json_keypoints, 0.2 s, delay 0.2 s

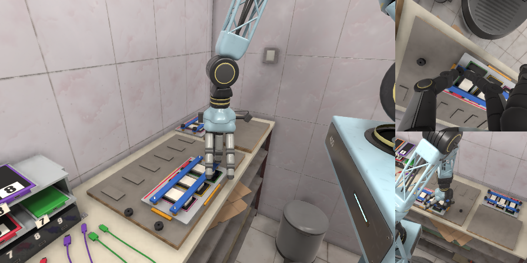R 458 -150 77, 0 0 -100, -33 94 0, 10, tips 0 -18 176, 30 125 157, 0 16 178, -30 125 157. Camera 309 418 447, 33 -84 -43, -93 -37 1
{"arm": {"points": [458.7, -149.8, 197.5, 463.3, -164.0, 77.5, 453.2, -135.4, 77.5], "thumb": [0.0, -17.9, 176.1], "index": [30.3, 124.7, 156.7], "middle": [0.0, 15.7, 178.0], "ring": [-30.3, 124.8, 156.6]}}

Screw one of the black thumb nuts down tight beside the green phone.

{"arm": {"points": [456.6, -151.6, 197.2, 465.7, -155.6, 77.2, 447.3, -147.0, 77.3], "thumb": [0.0, -12.4, 176.0], "index": [30.3, 124.3, 157.1], "middle": [0.0, 11.2, 178.0], "ring": [-30.3, 125.4, 156.6]}}
